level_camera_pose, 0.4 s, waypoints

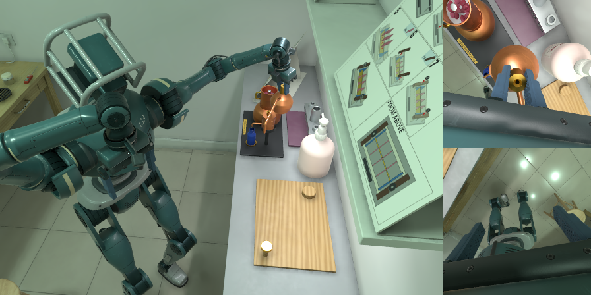R -224 629 567, 0 100 0, -66 0 -75, 110. L 248 795 1205, 19 97 16, 63 0 -77, 22. Base. Camera 1117, -1 68 73, 100 1 0
R444657392500600500434500425110 L562699551519597516563500423022 B500500500

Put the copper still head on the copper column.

L556691588514597522583501445000
